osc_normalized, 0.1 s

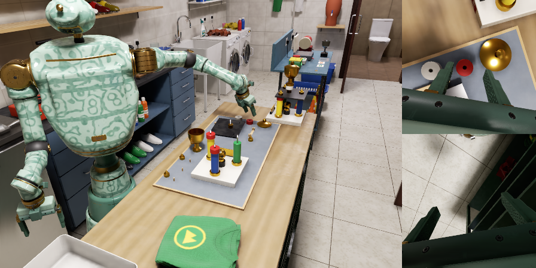R 374 -235 806, 0 0 -100, 0 100 0, 110. L -4 789 944, -12 42 -90, 96 27 -1, 54. Base. Camera 1295 78 1581, -84 27 -46, 32 95 -3

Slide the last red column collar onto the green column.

[0.000, 0.000, 0.000, 0.000, 0.000, 0.000, -1.00, -0.005, 0.001, -0.030, -0.007, -0.002, -0.009, 0.02, 0.000, 0.000, 0.000]
